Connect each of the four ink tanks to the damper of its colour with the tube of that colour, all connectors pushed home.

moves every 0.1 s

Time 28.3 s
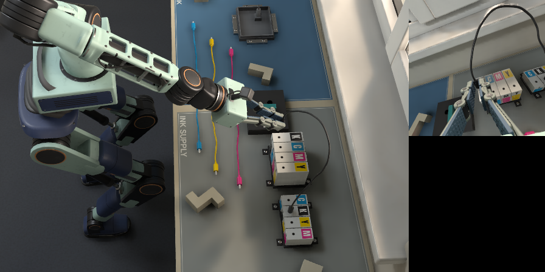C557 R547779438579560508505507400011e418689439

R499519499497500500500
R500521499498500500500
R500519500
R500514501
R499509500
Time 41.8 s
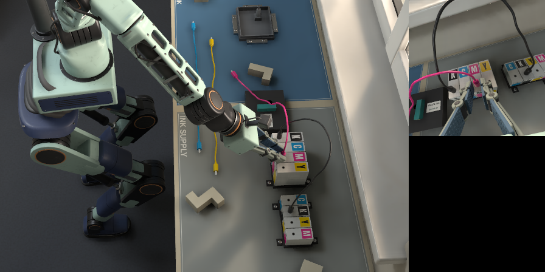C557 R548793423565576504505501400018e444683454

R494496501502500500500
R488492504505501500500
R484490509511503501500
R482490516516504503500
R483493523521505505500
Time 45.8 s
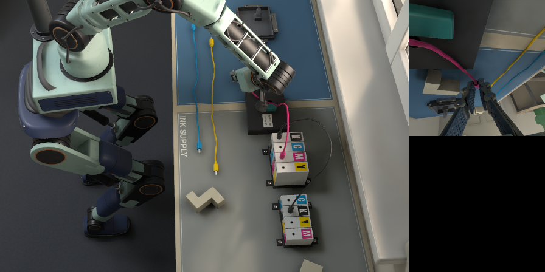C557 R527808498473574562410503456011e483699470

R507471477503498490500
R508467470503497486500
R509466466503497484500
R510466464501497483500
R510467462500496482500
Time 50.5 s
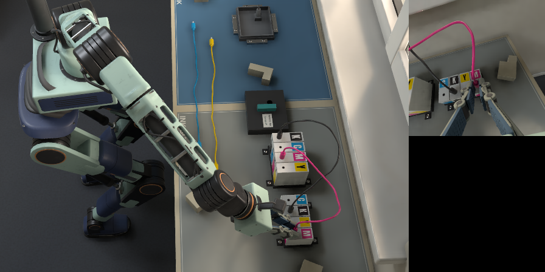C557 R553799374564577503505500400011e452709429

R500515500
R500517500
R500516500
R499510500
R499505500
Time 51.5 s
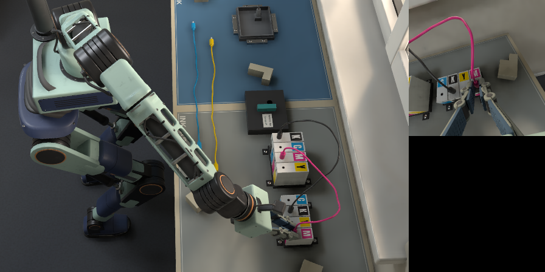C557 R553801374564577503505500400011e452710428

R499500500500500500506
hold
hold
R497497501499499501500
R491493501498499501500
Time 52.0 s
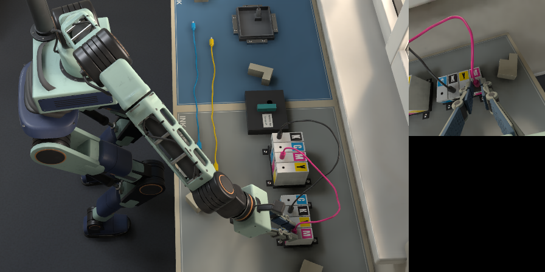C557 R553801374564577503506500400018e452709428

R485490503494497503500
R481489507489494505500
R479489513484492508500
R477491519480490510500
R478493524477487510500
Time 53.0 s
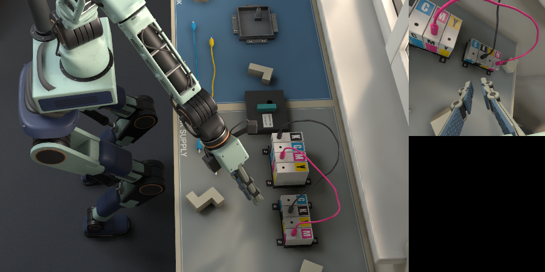C557 R531794396546582466548445432021e448679462

R491501516488494508500
R493501515489494507500
R493501514489494507500
R493502513490495507500
R494502513491496507500
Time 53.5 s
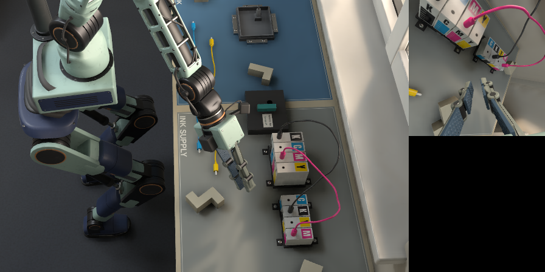C557 R526795404541579454563439452021e456677481

R494502512491496508500
R494501512490496508500
R492502515489495510500
R492503518488494513500
R491503520487494515503
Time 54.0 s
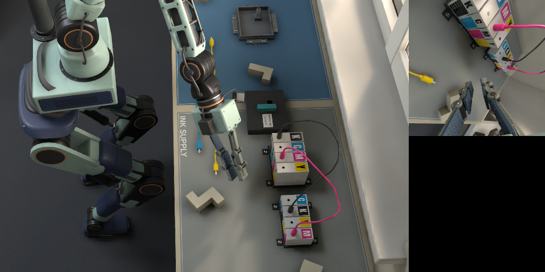C557 R522796412532575442577444471021e466681505

R489504523487494518500
R488505526486493522500e516531563
R487508527487493526500e511532556
R487510526489493527500e508529544
R487513524493495524500e506522530
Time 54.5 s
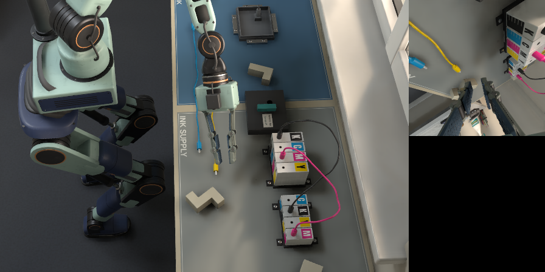C557 R515799425511569428597477493024e473696535

R488514520495496520500
R492512514498497514500
R495510508499499508500
R497507504500500504500
hold
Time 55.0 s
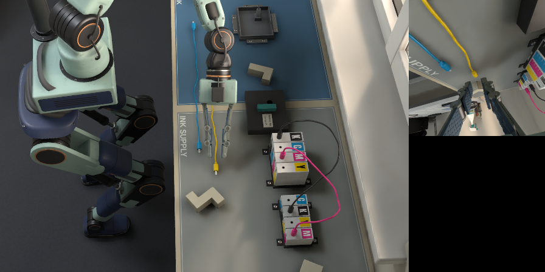C557 R511805432499565424600500498024e475702541

hold
hold
R499506497500498500500
R498511494500496500500
R498512494
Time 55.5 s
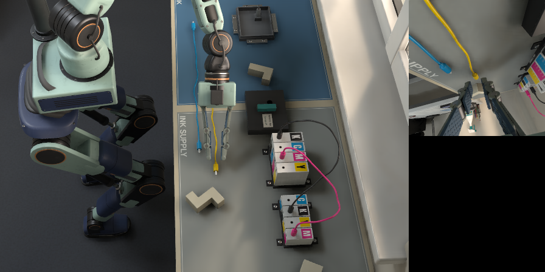C557 R511807431501566425600500501024e477703541

R499511496
R500510496
R500509495500500500476
R500507497
R500505500
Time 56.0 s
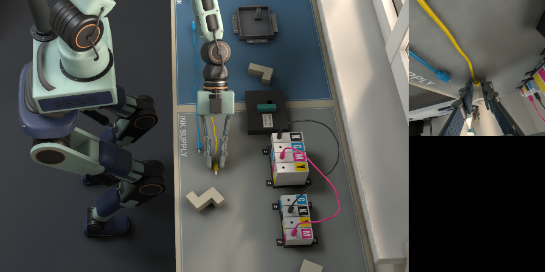C557 R510812429501566425600500501015e481708541

hold
hold
hold
hold
R501494503501500498500
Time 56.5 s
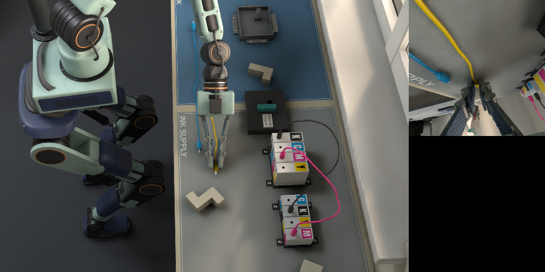C557 R510813429501565424600500501011e482708541

R502487506502501495500
R502481506503503489500
R503478505504504484500
R506477503507506479500
R508477500510507476500
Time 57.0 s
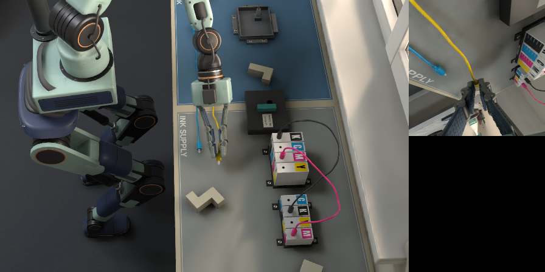C557 R512803432513570430597476494011e471696539

R508478496513509475500
R509479494516510477500
R510481492519510480500
R511482491520511482500
R511483490520511486500e463477439
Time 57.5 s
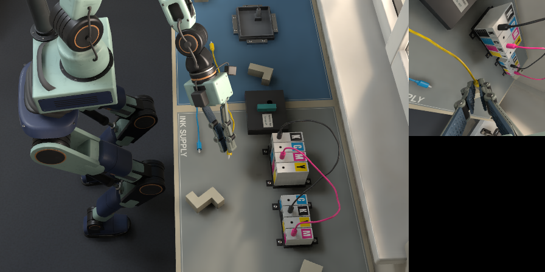C557 R518792428532580449576446463011e452675511

R511484491519510490500e473487452
R512485491519511491500e485494465
R514484489521514492500
R518484488524517493500
R521486488524518493500
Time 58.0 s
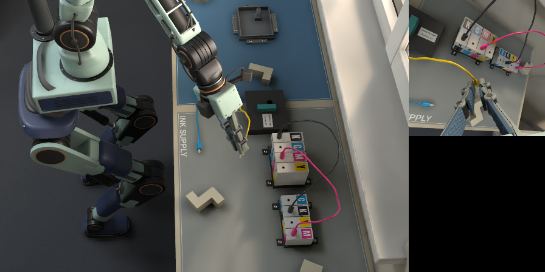C557 R525783422536590474553458426011e447672492

R524488488522518491500
R524491488521518488500
R525493489520518486500
R526496491519516484500
R525499493517513483500
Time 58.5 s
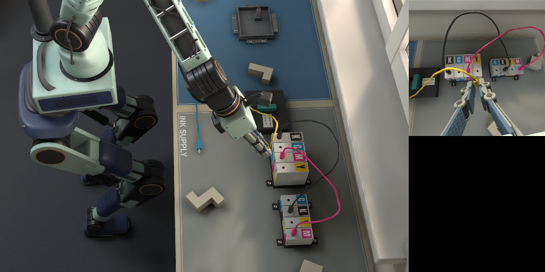C557 R539778417550586497518486403011e457677482

R522502494514510485500
R517503497511507489500
R513503498507504493500
R508503499503502496500
R504501500
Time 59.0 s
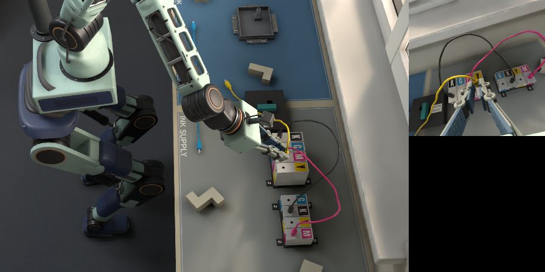C557 R548779415565575505505502400011e460680474

hold
hold
hold
hold
R500510500
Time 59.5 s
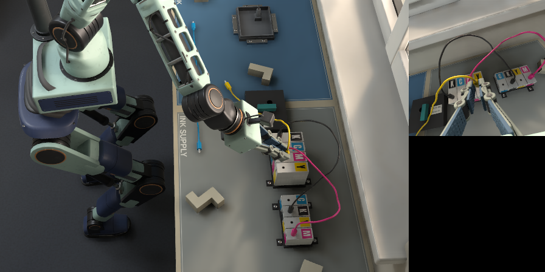C557 R548779415566575504505501400011e460680474

R500519500
R500522499
R500519500e509507496
R500515500
R500511500
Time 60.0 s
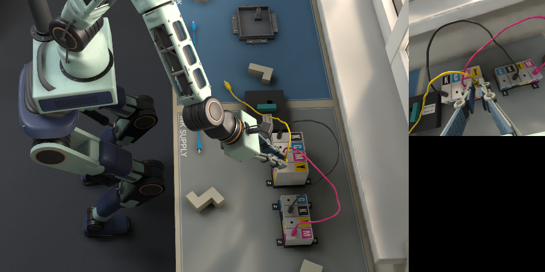C557 R548789415566575504505501400011e464684471

R499511500
R500513501
R500515500
R500517500
hold
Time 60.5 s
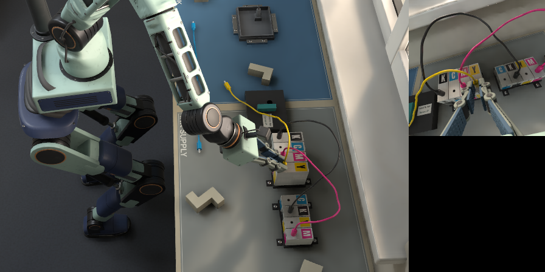C557 R548793415567574504505501400011e465685469

R500510500
R500505500
R500500500
R499499500
hold
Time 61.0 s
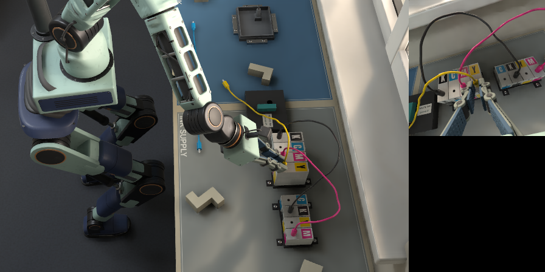C557 R548793415566575504505501400011e465685470

hold
R499499500500500500510
R499499500500500500506
hold
R500500500
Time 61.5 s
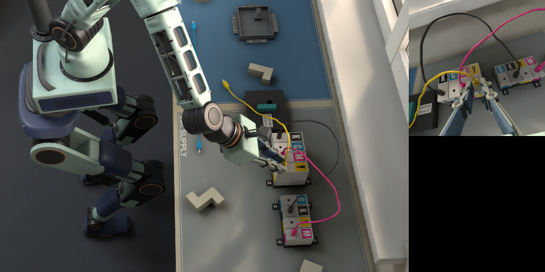C557 R548792415566575504505501400018e465685470

R497498501501500501500
R491494502503501501500
R486491506508502501500
R482490511513502502500
R482492518518503504500
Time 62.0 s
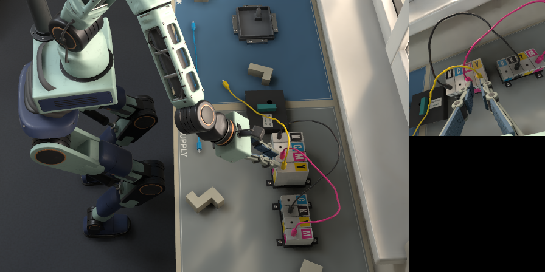C557 R542789418564576511502513401018e462683471

R482494526523504506500
R483497532526505510500
R486500534527505513500
R489503537526505515503
R490505538524505517500
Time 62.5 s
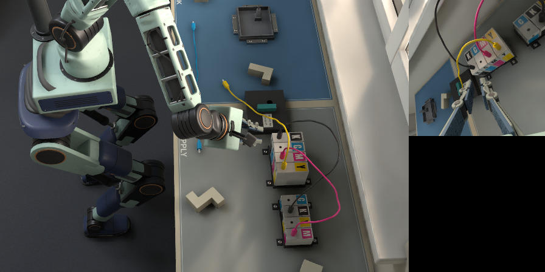C557 R534788434552575540485554417019e463684470

R491506538522505520500
R491507538520504523500e520511503
R492508537517504524500e522512506
R493509536514505525500
R492509536512505527500
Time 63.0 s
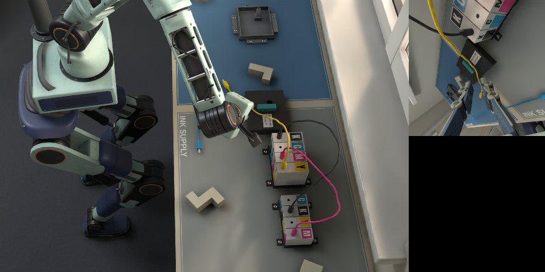C557 R529791455524574562451565442021e473689472

R493509536509504528500
R493510536506504529500
R493511535503504530500
R493513533500504529503
R494515533497504527500
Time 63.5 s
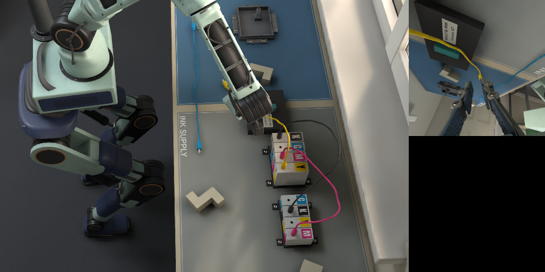C557 R524797474489573568418532452023e484696481

R494514530495504524500
R494514526495503520500
R496513520496502513500e512512517
R497510514498501508500
R498506508
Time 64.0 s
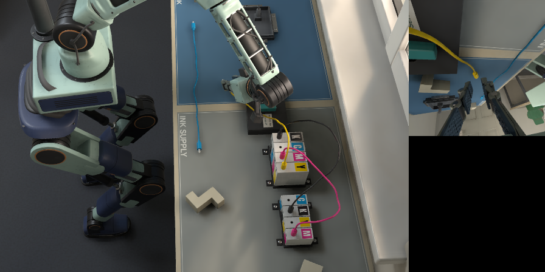C557 R522804487468571563411500455024e491703490

R499502502500500501500
hold
R501500500
hold
R499503502501500500500
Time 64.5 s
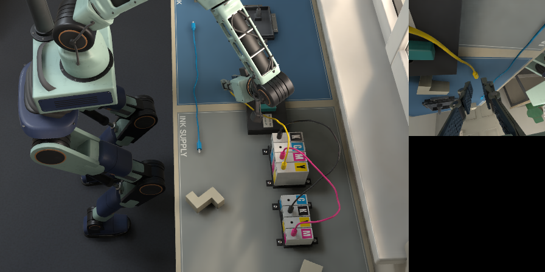C557 R522805488467571563411499455024e491703491

R497508504503500501500
R497511505503499502500
R498512504
R498511504
R498510504
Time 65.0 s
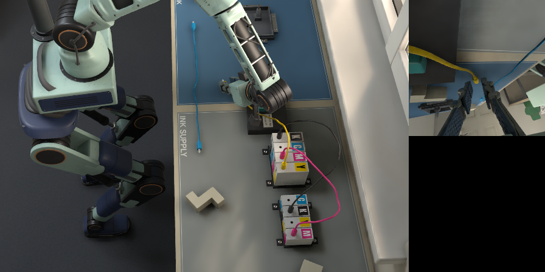C557 R520810490465568565411499454024e494707490

R499508503500500500476
R500506501
hold
hold
hold
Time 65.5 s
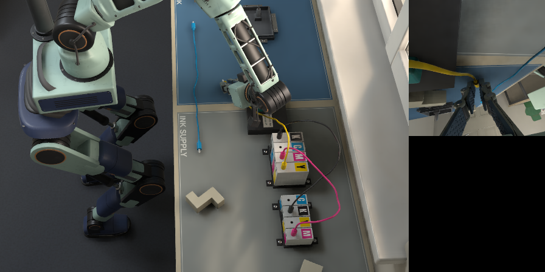C557 R520813491465568565411499454012e495708490

hold
R502493495500500498500
R504484489501500496500
R506475483502500492500
R509470478504499488500
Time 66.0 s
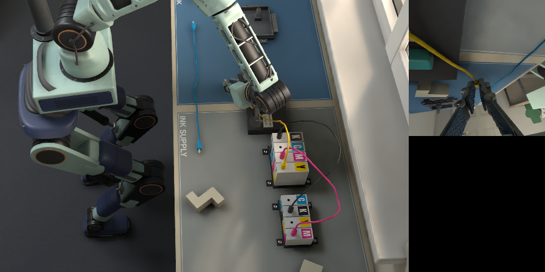C557 R522807487470569566412506454011e492704488

R510466472504498484500
R512464468504498481500
R512463466502498479500
R512465466500498479500e481484488
R513466465498497479500
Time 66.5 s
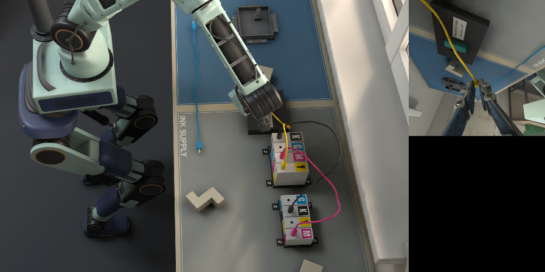C557 R528787469493572569422539451011e481694479

R514467464496497479500
R514468463494497480500
R514468462492496481500
R514469461490496483500
R514471460489496484500
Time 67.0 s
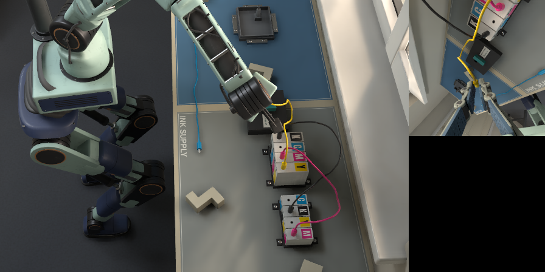C557 R536769448516579559444557440011e472689473

R513474459488495485500
R513475457487494486500
R512477456487494487500
R511479454486495489500
R509484453486494490500
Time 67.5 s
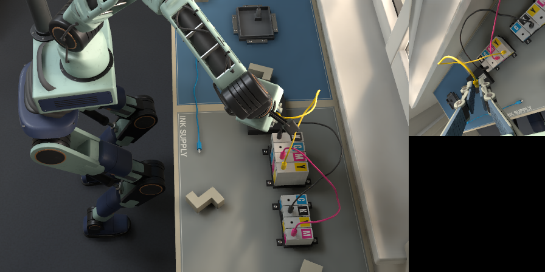C557 R543755424531585542466552422011e470690466

R506488452486494490500
R502495451487494490500e501509484
R498500451487493490500
R494510454487493491500
R490518458486494490500
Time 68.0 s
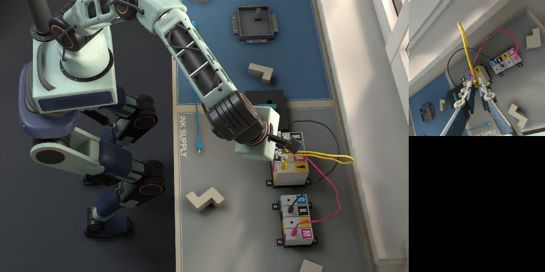C557 R544754398542587526486535407011e470695456

R487528464486494488500
R487534471486494488500
R491540478486495488500
R497542485486496488500
R507541491488497490500
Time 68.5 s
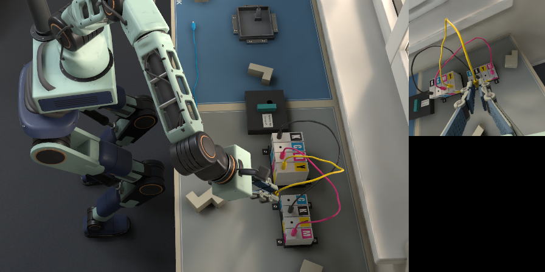C557 R539773383560579510502511401011e464692453

R517537495491498493500
R524530498494499496500
R526521501496500497500e514512498
R522512502
R515506502
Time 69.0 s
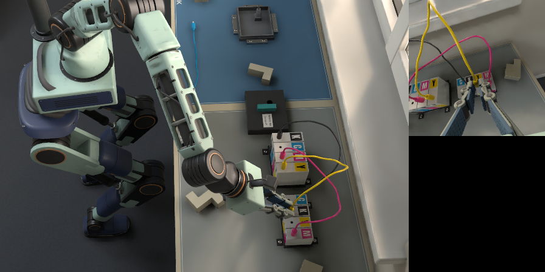C557 R550788382566575504505501400011e469698451

R508501501
hold
R500500500
hold
hold
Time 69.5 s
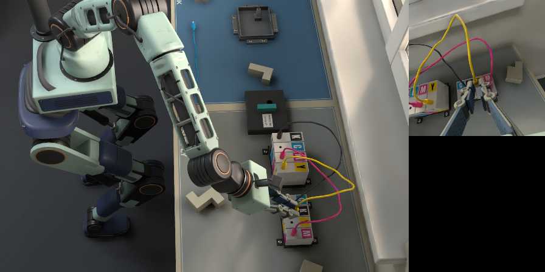C557 R552788382566575503504501400011e470699451

hold
hold
hold
R500510499499499500500
R500519499
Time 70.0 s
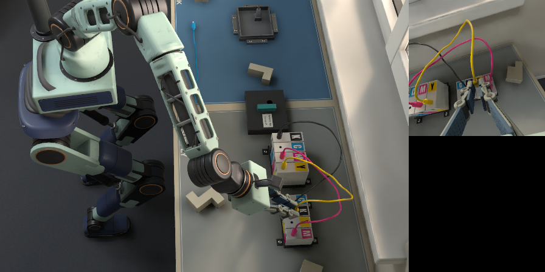C557 R552789382566575503505500400011e470699450

R500522499
R500518500
R500515500
R500513500
R500511500
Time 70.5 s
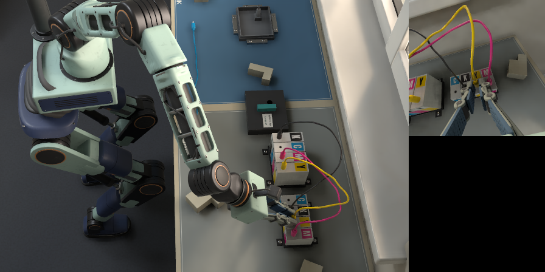C557 R552799382566575504505500400011e471703448

R499512500
R499515500500500500500
R500517500
R500516500
R500510500
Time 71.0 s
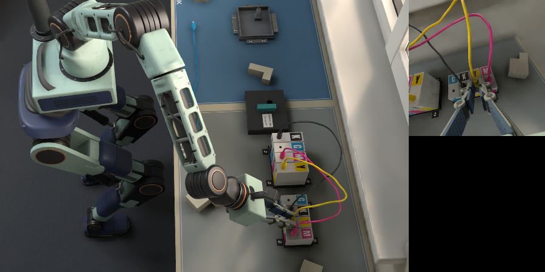C557 R552801382568573503506499400011e471704446

R500505500
R500501500
R500500500
hold
R499500500
hold
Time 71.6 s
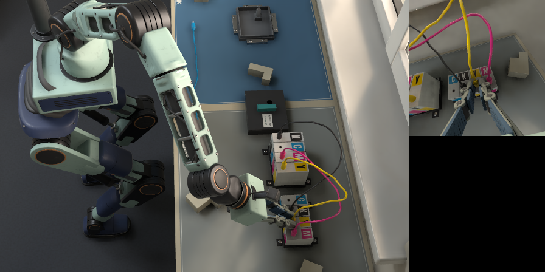C557 R552801382567574503505500400011e471704447

R499500500500500501510
R499500500500500501506
R499500500500500500500
hold
R500499500
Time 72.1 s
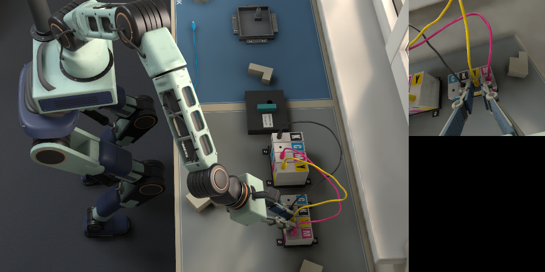C557 R552801382567574503505500400017e471704447

R494495500498499501500
R487490501495498502500
R481485503491496504500
R477483506486493507500
R475483512481490509500
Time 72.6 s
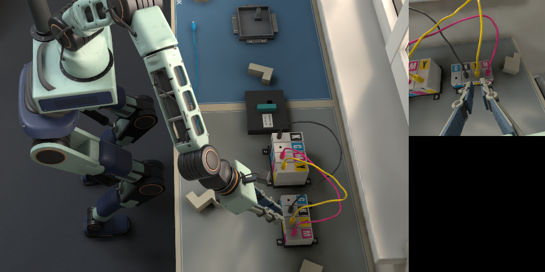C557 R543794384561579495514483403018e468695453

R473483517478487511500
R472485524476485512500
R473489528475485511503
R474492533475484511500
R475495535475484511500
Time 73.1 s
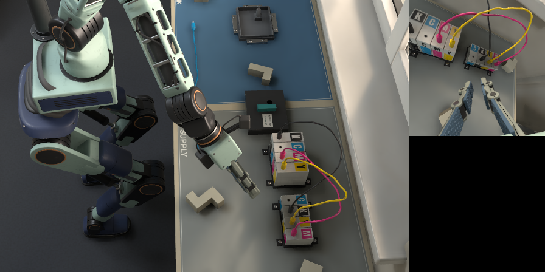C557 R528788398550582472546448428021e455678473

R476498537475485512500
R478500536477486513500
R483501528482489511500
R489503519488493508500
R492504515491495507500
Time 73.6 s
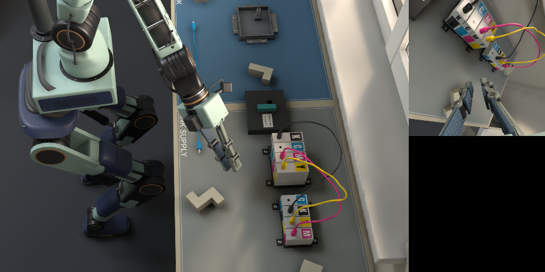C557 R518788413543577454568438460020e444671489

R493503515492496507500
R492502515492496507500
R492503515491495508500
R491504516491495509500
R491504519491495510500
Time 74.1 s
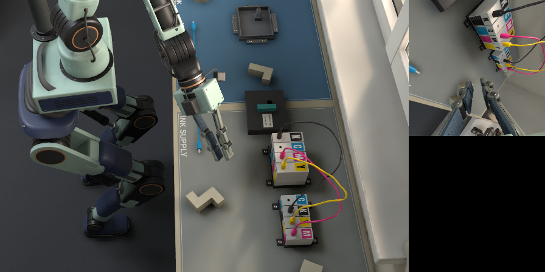C557 R513789422537575445580444477021e449673507

R491503519491495510500
R489506523489494513503
R483510532487492520500
R480514538486491524500
R480518538487491525500
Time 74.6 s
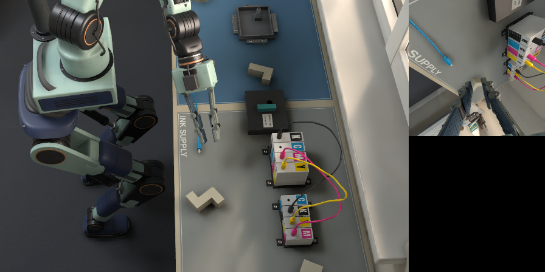C557 R504794438521570432596471501024e456690544

R481522532490493524500e502566570
R486523525494495520500e500554547
R490522518497496515500e500538528
R495517511499498509500e501519514
R498511506500499504500
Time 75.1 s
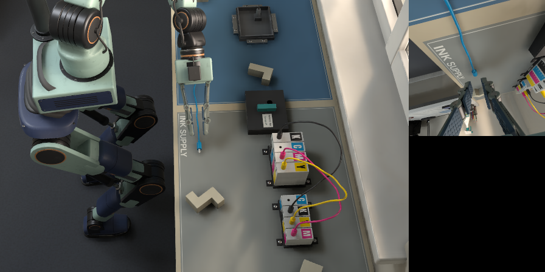C557 R499804449508567426600499510024e456716569

hold
hold
hold
R501505497500501500500
R501510494500502500500
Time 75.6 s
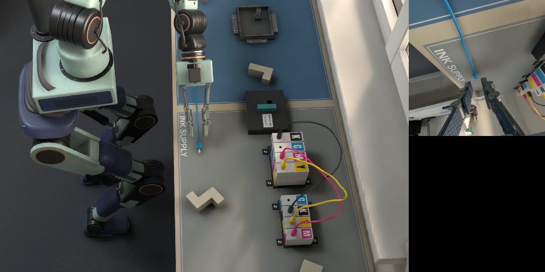C557 R499806448507567426600500509024e457716568

R501512494500502500500
R500512496
R501511496
R501509496500500500477
R500506498
